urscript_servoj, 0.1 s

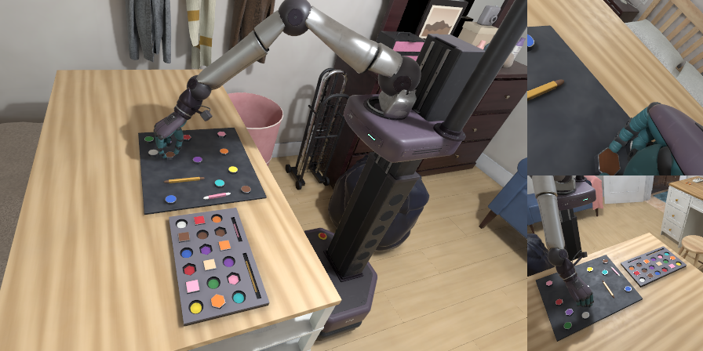R joints 29 72 12 62 38 23 -76, 709 -178 928, 0 1 -100, 96 28 0, 14, tips 15 26 124, 16 66 126, 6 44 69, -10 40 62, -21 40 56. Torso joints 851. Base. Camera 788 699 1591, -34 -69 -64, -93 33 14
servoj([0.4983, 1.2625, 0.2023, 1.0735, 0.6586, 0.4077, -1.3272])
rq_move(217)
set_thumb([0.015, 0.026, 0.124])
set_index([0.016, 0.066, 0.126])
set_middle([0.006, 0.044, 0.069])
set_ring([-0.010, 0.040, 0.062])
set_little([-0.021, 0.040, 0.056])
set_torso([0.851])
set_base([0.000, 0.000, 0.0000])

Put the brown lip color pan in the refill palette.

servoj([0.4844, 1.1926, 0.2155, 1.1701, 0.6757, 0.3544, -1.3016])
rq_move(254)
set_thumb([0.016, 0.034, 0.123])
set_index([0.017, 0.059, 0.124])
set_middle([0.006, 0.044, 0.066])
set_ring([-0.010, 0.040, 0.059])
set_little([-0.020, 0.041, 0.054])
set_base([0.000, 0.000, -0.0001])
